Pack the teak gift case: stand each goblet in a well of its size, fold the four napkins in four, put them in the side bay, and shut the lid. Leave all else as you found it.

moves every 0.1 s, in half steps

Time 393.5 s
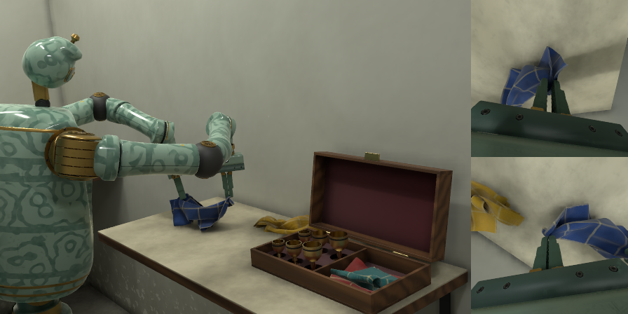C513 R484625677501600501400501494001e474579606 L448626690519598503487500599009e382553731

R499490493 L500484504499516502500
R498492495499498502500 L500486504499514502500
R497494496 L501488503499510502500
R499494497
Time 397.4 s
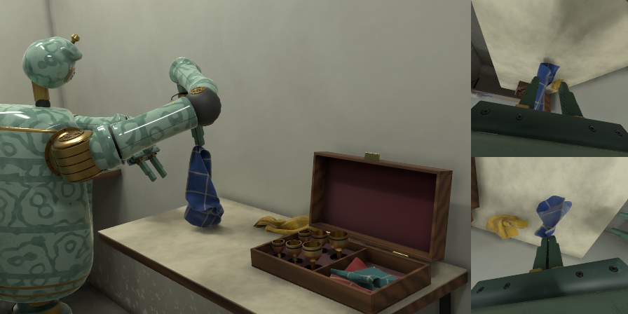C513 R466581671508600506407505538001e475543599 L430611699554573457563499578036e333569749

R482468495503512499500 L483502503482512482500
R482468495503514499500 L483500503481510484500
R482466495503514499500 L483500503481510484500
R481466497503512499500 L483500503482512482500
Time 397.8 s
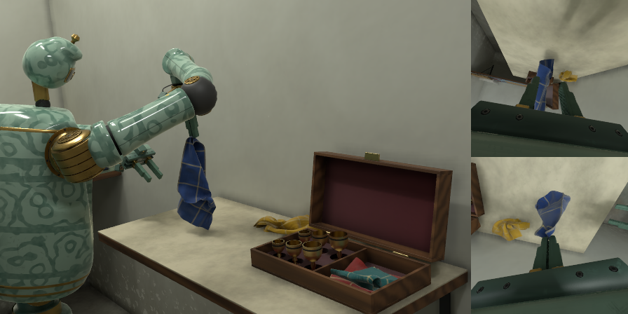C513 R462574671509599507412505547001e473536598 L426611699558559444569501573036e324574748

R481468497503512499500 L480500503482512482500
R482468495502512501500 L480500503482510482500
R482466495502512501500 L481500502482512482500
R482466495503512499500e489478499 L481500502482512482500
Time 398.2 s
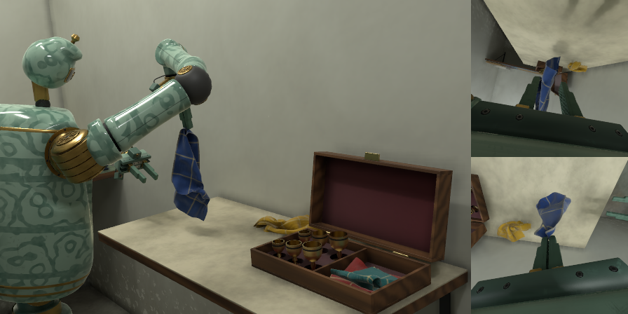C513 R458567670510599507416504554001e470530598 L422612700560543432575501566036e318579746

R482468495501512498500 L482498504484510483500
R485472494501510498500 L485498503485508486500
R488478496503508499500 L486498502488508489500
R492486498 L491498500493506492500e494516495
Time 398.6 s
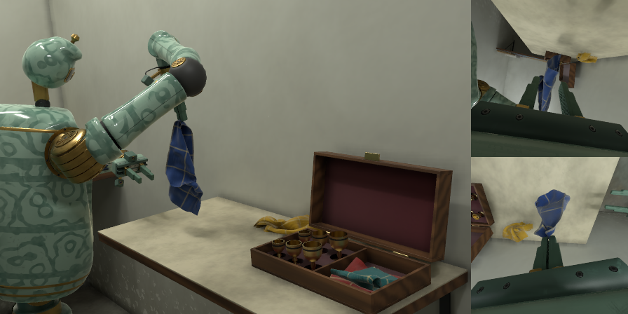C513 R455562669511599508420504560001e468525598 L419611701559529424579500561036e315582744

R496492498500502500500 L496500500496504495500e496514495
R498496499500502500500 L498500499
hold
hold
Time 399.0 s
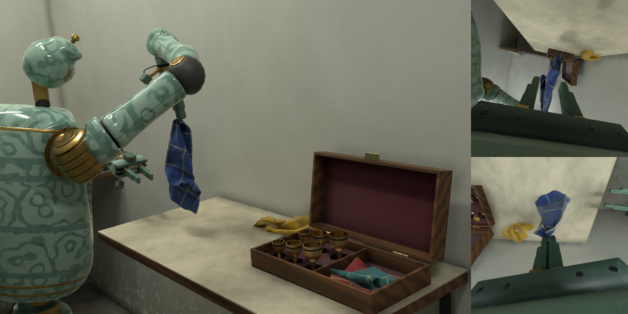C513 R455561669511599508421504562001e468524598 L418611701558526423580500560036e315584744

hold
hold
hold
hold
